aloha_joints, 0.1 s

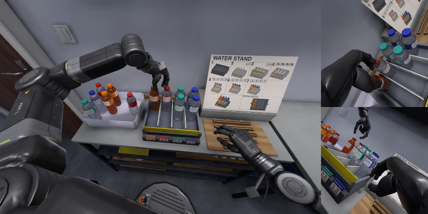R joints 54 76 -88 135 -55 -23 118, 386 -132 151, 52 48 -71, 52 48 71, 16, tips 15 31 124, 24 62 126, 6 62 126, -10 40 66, -21 39 60. L joints 92 51 -74 112 72 -75 38, 494 167 259, 0 0 -100, -92 39 0, 35, tips 15 -22 124, 24 -71 126, 6 -72 125, -10 -40 66, -21 -39 60. Torso joints 278. Base. Head 19 45. Camera 94 26 587, 63 23 -74, 32 -95 -2
[1.599, 0.896, -1.284, 1.954, 1.260, -1.315, 0.669, 0.36, 0.015, -0.022, 0.124, 0.024, -0.071, 0.126, 0.006, -0.072, 0.125, -0.010, -0.040, 0.066, -0.021, -0.039, 0.060, 0.946, 1.331, -1.535, 2.361, -0.966, -0.396, 2.052, 0.16, 0.015, 0.031, 0.124, 0.024, 0.062, 0.126, 0.006, 0.062, 0.126, -0.010, 0.040, 0.066, -0.021, 0.039, 0.060, 0.278, 0.000, 0.000, 0.000, 0.326, 0.783]

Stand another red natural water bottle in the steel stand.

[1.559, 1.042, -1.244, 1.938, 1.363, -1.252, 0.448, 0.36, 0.015, -0.023, 0.124, 0.024, -0.071, 0.126, 0.006, -0.071, 0.125, -0.010, -0.041, 0.066, -0.021, -0.039, 0.060, 0.947, 1.331, -1.535, 2.362, -0.964, -0.397, 2.050, 0.16, 0.015, 0.031, 0.124, 0.024, 0.062, 0.126, 0.006, 0.062, 0.126, -0.010, 0.040, 0.066, -0.021, 0.040, 0.060, 0.278, 0.000, 0.000, 0.000, 0.325, 0.782]
